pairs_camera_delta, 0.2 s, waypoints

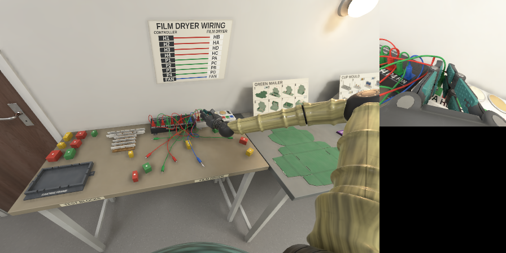R 91 -82 939, -45 -42 79, 89 -28 36, 12. Base. Head -17 38. Camera 609, 0 -79 -61

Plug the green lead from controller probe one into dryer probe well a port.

position x=+0 y=+5 z=+4 grip=-12 | base forward=+0 left=+0 turn_left=+0.0
